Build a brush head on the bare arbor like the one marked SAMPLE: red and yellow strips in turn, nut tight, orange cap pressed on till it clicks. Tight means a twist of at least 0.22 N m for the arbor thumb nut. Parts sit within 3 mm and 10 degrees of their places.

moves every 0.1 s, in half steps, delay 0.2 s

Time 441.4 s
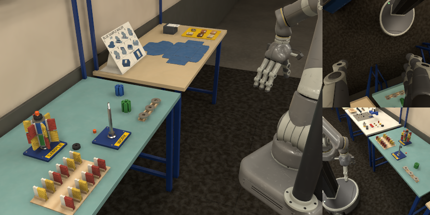C531 R630658579500600500421499438152t500408676i530590678m500590678r470590678e631554487

R500502500
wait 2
Re494508495
R500500500e493514493
Re493518491
Re493520491
Re491524491
Re491528491
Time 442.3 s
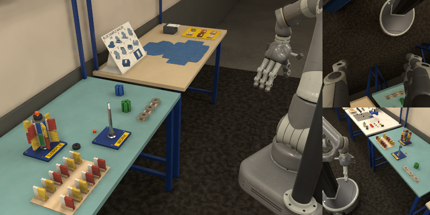C531 R629658579500600500421500438152t500408676i530590678m500590678r470590678e630557486

Re491530491
Re491532491
Re491534491
Re493536491
Re493538493
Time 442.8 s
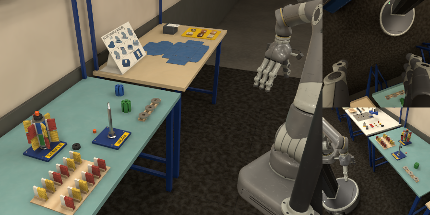C531 R629658579500600500421500438152t500408676i530590678m500590678r470590678e628564483

Re493538493
Re494538495
Re496538496
Re496538498
Re496538498
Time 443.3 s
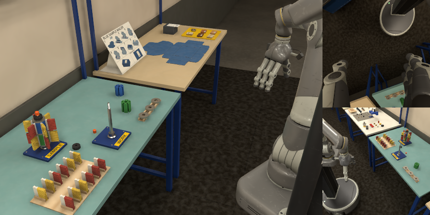C531 R629658579499600500421500438152t500408676i530590678m500590678r470590678e625577481

Re498540498
Re498540500
Re498540500
R500504500e500540502
Re502534502
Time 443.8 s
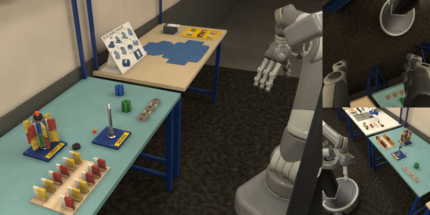C531 R630658579499600500421500438152t500408676i530590678m500590678r470590678e624588480

Re502526502
Re502520502
Re502516502
R500504500
hold
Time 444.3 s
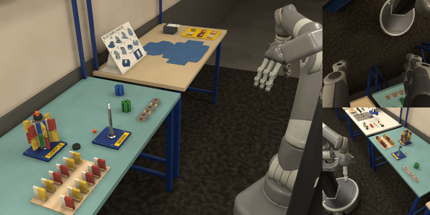C531 R630658579499600500421499438152t500408676i530590678m500590678r470590678e624594480

hold
hold
hold
B501500500
B507500500
B516500499
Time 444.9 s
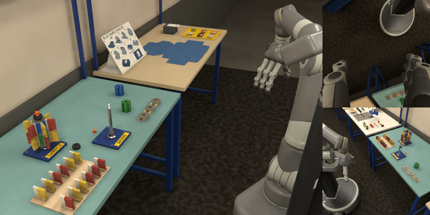C531 R630658579499600500421499438152t500408676i530590678m500590678r470590678e624595481

B525500498
B534500498
B542500497
B548500497
B554500497
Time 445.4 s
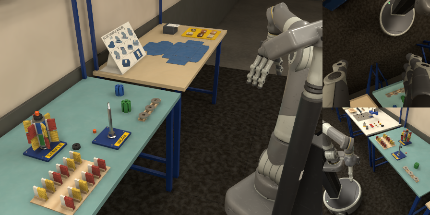C531 R622658589499600500421499438152t500408676i530590678m500590678r470590678e618595489

B560500496
B564500496
B566500496
B567500495
B567499495
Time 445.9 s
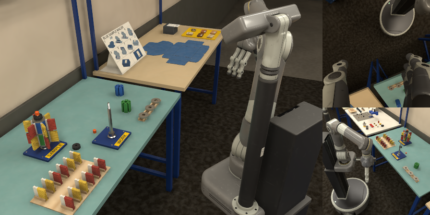C531 R602658618499600500420499440152t500408676i530590678m500590678r470590678e595595519

B566499496
B564500498
B560500498
B554500496
B548500497
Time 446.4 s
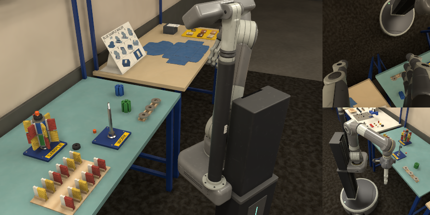C531 R582658647500600500419499441152t500408676i530590678m500590678r470590678e574595548

B541500498
B533500498
B525500498
B516500499
hold
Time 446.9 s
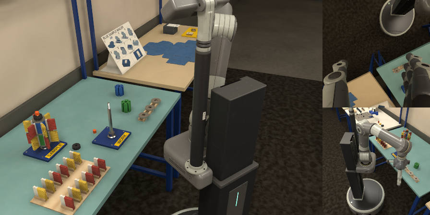C531 R571658663500600500419499442152t500408676i530590678m500590678r470590678e563595563

hold
hold
hold
hold
hold
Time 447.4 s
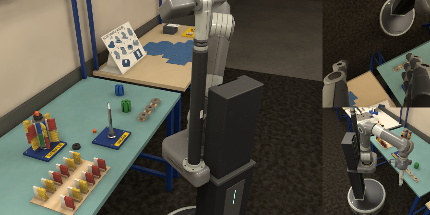C531 R570658665499600500419499442152t500408676i530590678m500590678r470590678e561595567

hold
Ri500505498r500505498
Ri500516492r500516492
Ri500522488r500522488
Ri500523486r500523486
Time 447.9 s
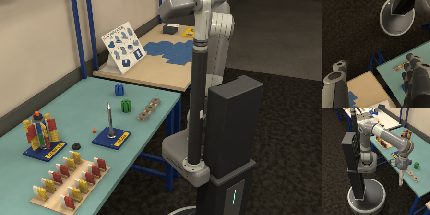C531 R570658665499600500419499442152t500408676i530596676m500590678r470596676e561595567

Ri500516489r500516489
Ri500513490r500513490
hold
hold
R484514502502502500500t500503500m500497500
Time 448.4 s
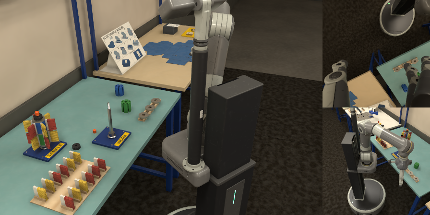C531 R570658665499600500419499442152t500407676i530622660m500590678r470622660e561595567

R465528505504508502500t500512500i500501499m500489500r500501499
R443544509508516505500m500489500
R427556511511524507500t500510499m500490499
R414564512515530509500t500508499m500490499
R409566511519534510500t500507500m500489500
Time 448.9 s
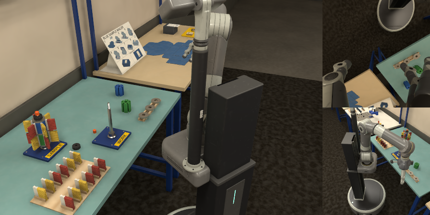C531 R558667667496600505412499452135t500419676i530625657m500578678r470625657e557594565

R409568511523538508500t500507500m500488500
R409566511523538508500t500507500m500488500
R414562512522534506500t500507500m500488500
R420560512522532504500t500508500m500488500
R427554509520528504500t500508499m500488500
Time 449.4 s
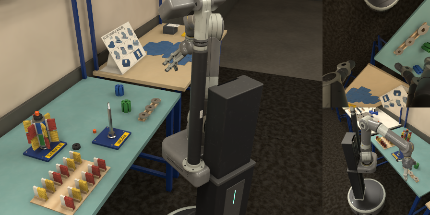C531 R536683670495597522402499482109t500429676i530625657m500562678r470625657e550593559

R437546508518524502500t500509500m500495500
R445542509516522502500t500509500m500495500
R445540507514522501500t500510500m500496500
R443540507514522499500t500510500
R441540508514520499500t500510500
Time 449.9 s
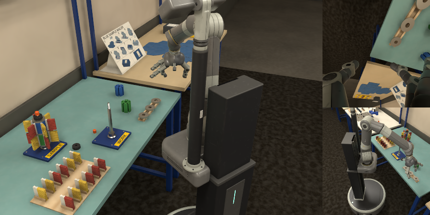C531 R517697673503592539401498510084t500441676i530625657m500548678r470625657e550594563

R443540509512520499500t500502500i500499501m500493500r500499501
R441544508512520497500t500500499i500500501m500499500r500500501e505520573
R435546510514520497500t500503500m500496500e503528591
R437544512512518497500m500503500e493532590
R449536511508512499500e478526564
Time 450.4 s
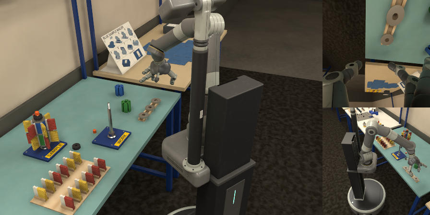C531 R502707675512588546404498528073t500448676i530625657m500544678r470625657e552597577

R465528507506506499500i500501498r500501499e476518536
R484514502r500502498
R496504500i500503497
Ri500503497
Ri500503497
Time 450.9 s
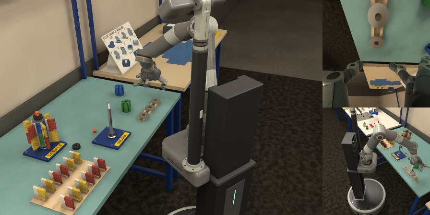C531 R492714677518585550407498536072t500451676i530620661m500546678r470623659e548603593

Ri500503497
Ri500503497
R500504500i500503497
R500504502
Ri500506495
Ri500507494
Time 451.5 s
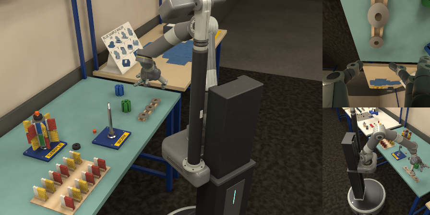C531 R492714677517585550407498536072t500451676i530618663m500546678r470623659e548603593

Ri500505496
R500504500i500503497
R500520500
R500542500
R500562500
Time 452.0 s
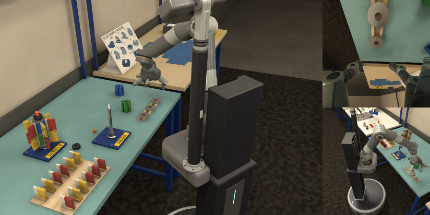C531 R492716677517585550407498536072t500451676i530624658m500546678r470623659e547604594

R498576500
R498576500
R498570500e492528541
R500558500
R500544500
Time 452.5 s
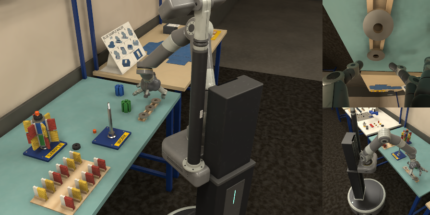C531 R492733678518585550407498536072t500451676i530625657m500546678r470623659e544609603

R500526500
hold
hold
Rt500505500m500495500r500502498
hold
Rt500505500m500495500
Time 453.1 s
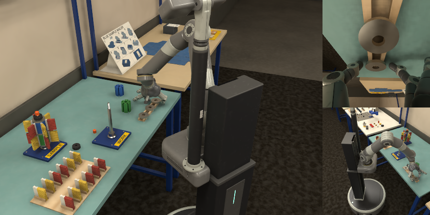C531 R492741678518585550407498536072t500451676i530625657m500546678r470623659e543614609

Rt500505500m500495500
Rt500505500m500495500
Rt500505500m500495500
R500504500t500506500m500495500
Rt500501500m500499500
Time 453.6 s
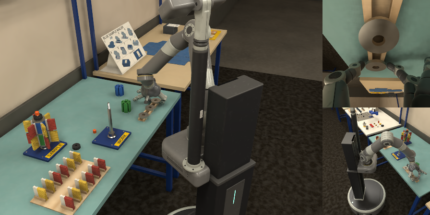C531 R492740678518585550407498536059t500457676i530625657m500539678r470622660e543614609

Rt500505499i500498501m500493499r500502498
Rt500510497i500493506m500484496r500498501
Rt500516496i500493506m500476493r500494504
Ri500492506m500478494r500493506
R500498500t500516497i500492506m500477494r500495504
R498484498i500492506r500497502
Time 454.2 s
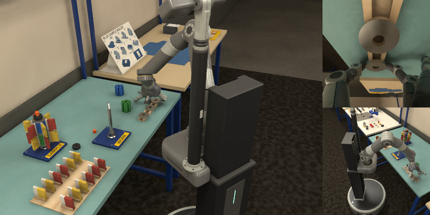C531 R492741678518585550407498536052t500460676i530617663m500536678r470613667e543614609

R493466489i500492505r500497502
R481450468i500492505r500497502
R469440447i500492505r500497502
R459434430i500492505r500497502e496464441
R451430421i500491504
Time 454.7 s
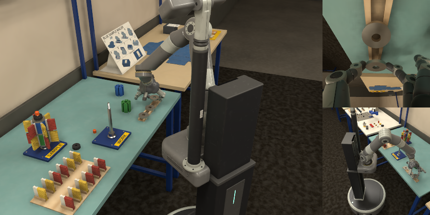C531 R489731673517585551407498536052t500461676i530606670m500536678r470609670e543610604

R450430419
R448432415i500495502
R448436413
R448438413
R446440410e490486455
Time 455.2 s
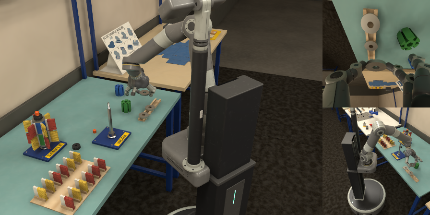C531 R476712650517584551407497536052t500461676i530596676m500536678r470607671e541600585

R444442410
R444444410
R443444408
R443442408
R444444410
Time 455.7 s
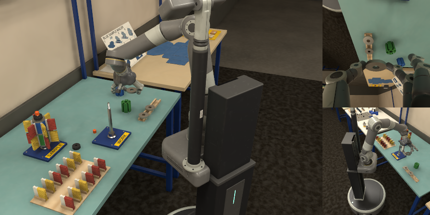C531 R461695625517585551407497536052t500461676i530595676m500536678r470607671e537596572

R444450408
R443460406e458514520
R441480406
R446504414
R460524436
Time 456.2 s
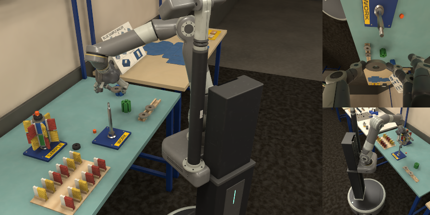C531 R443681597517585550407498536052t500461676i530595676m500536678r470606671e527599572

R476536461
R490536483
R498530496
R500516500
hold
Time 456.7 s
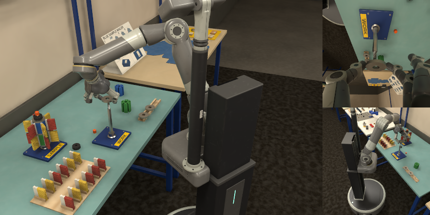C531 R437688587518584550407498536052t500461676i530595676m500536678r470607671e517602576

hold
R500512498
R500526496502498502500e495506512
R500540498
R500546500
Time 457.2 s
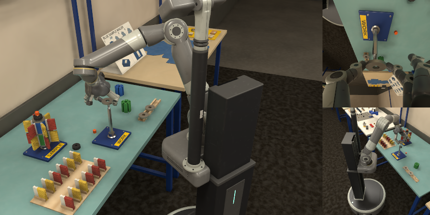C531 R437690586517585550407498536052t500461676i530595676m500536678r470607671e516603576

R500538500
R500528500
R502522500
R502528500
R500534502t500515497m500478494
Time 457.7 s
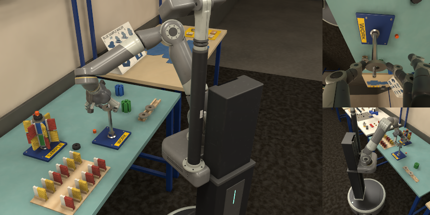C531 R437700586517584551406497535047t500462675i530595676m500533677r470607671e512606580

R502536498t500511498m500484496
R502548498t500510498
R500548500t500509499m500492499
R500528504
Rt500507499m500491498
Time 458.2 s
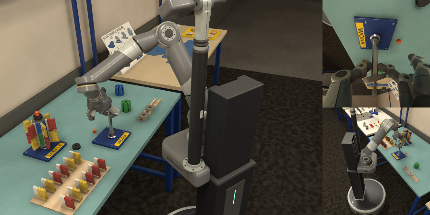C531 R437709586517584551406497535011t500478673i530595676m500512673r470606671e509609583

R502502502t500507498
Rt500510497m500488496
R502502502
hold
Rt500510497m500487495
Rt500506498m500491497
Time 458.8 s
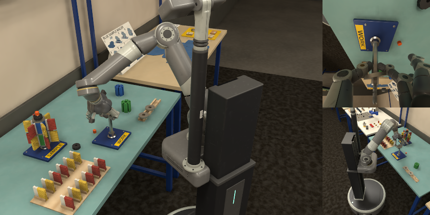C531 R437711585517584551406497535009t500480674i530595676m500512674r470607671e508610583

Rt500501499m500498499
Rt500499500m500501500
Rt500498500m500502500
Rt500496500m500503500
Rt500494501i500504498m500507501r500502498
Rt500488501i500515492m500515502r500510493
Rt500489502i500520489m500515503r500514490
Rt500492501i500519488r500512491
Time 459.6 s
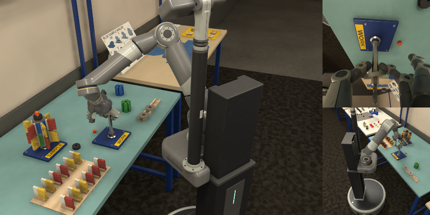C531 R437711586517584551406497535020t500474674i530597675m500518675r470607671e508609583

Ri500515489r500507494
Ri500510492r500505496
R500502502i500507494r500505495
R502502504t500502500i500503498m500497500r500504496
R504506504498502498500t500506499i500497503m500492498r500499500
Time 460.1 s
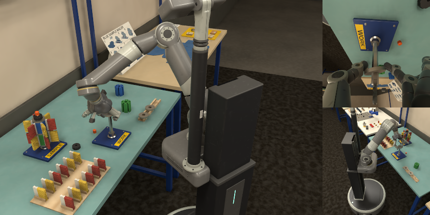C531 R437711586517584551406497535043t500465675i530622659m500531678r470621660e508609583

R504508502t500509498i500493506m500486497r500492506
R502514502i500493506m500488497
R500518500t500505499i500492506m500495499r500492506
R500520500t500503501i500492506m500500501r500492505
R500520500t500501501i500493505m500503502r500492505
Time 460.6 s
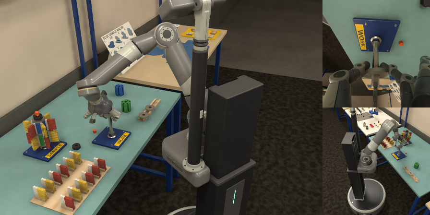C531 R438713586518585550407498536025t500472674i530618663m500520675r470616663e507610584

R500518500
R500516500t500493501i500511491m500510502r500514490
Rt500492501i500512491
Rt500492501i500512491m500508501
Rt500496500i500506495r500505496
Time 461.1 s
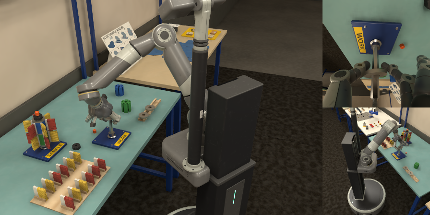C531 R437717586518584551407498536033t500470675i530616664m500526678r470616663e505612585

Rt500499500
Rt500501500
R500504500t500502500
R500516500
R500532500
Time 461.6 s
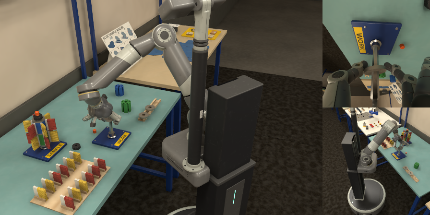C531 R438717586518585550407498536043t500465676i530624657m500532678r470625657e505612585

R500542500
R500544498e484518517
R500546498500498502500t500501500e482520518
R500546500m500499500
R502540500
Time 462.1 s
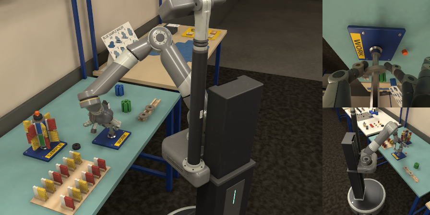C531 R437728586517585551407498536043t500466676i530625657m500532678r470625657e500617589

R500534498
R500526498
R500520500
R500514500
hold
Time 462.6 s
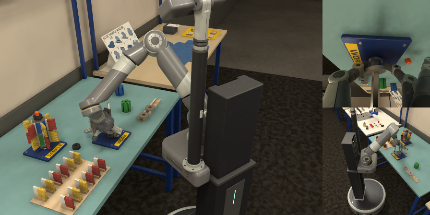C531 R438736586517584551406498535042t500466676i530625657m500532678r470625657e496621591

hold
hold
R500502500t500494500m500505500
R500500500t500483500m500514500
Rt500480500m500514500
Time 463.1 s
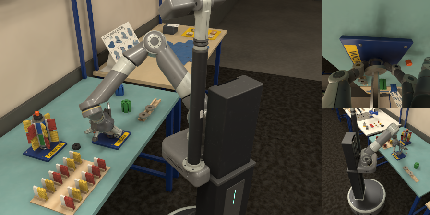C531 R438737586517584551406498535042t500467676i530625657m500532678r470625657e495621591

Rt500485500
R500500500t500496500
Rt500501500
hold
Rt500502500
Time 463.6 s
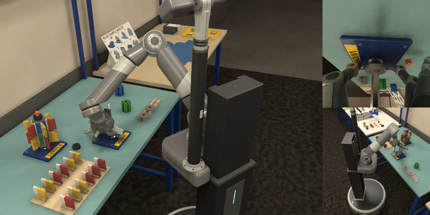C531 R437737586517585551406498535073t500449676i530625657m500546678r470625657e495621591

R500500502
R500498500
R502494500
R502492500
R500494500
hold
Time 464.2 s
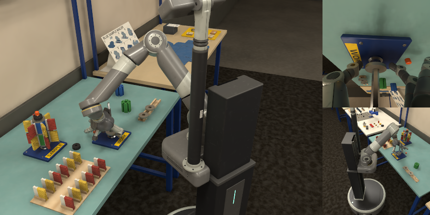C531 R438735586517585551406498535072t500451676i530625657m500546678r470625657e496620591

hold
hold
R500484500
R500464502
R504444502e533472489
R505430507e543468488
